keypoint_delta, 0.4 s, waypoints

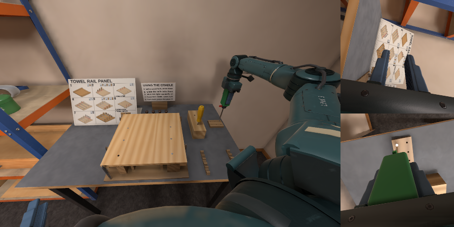R 330 355 586, 0 100 -1, 8 -1 -100, 42. L -394 431 98, -51 2 86, -2 -100 1, 26. Base. Head -32 38. Camera 542, 0 62 79, 100 0 0

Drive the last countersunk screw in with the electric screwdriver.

R501510500480501482520501514 L500500500 B500500500
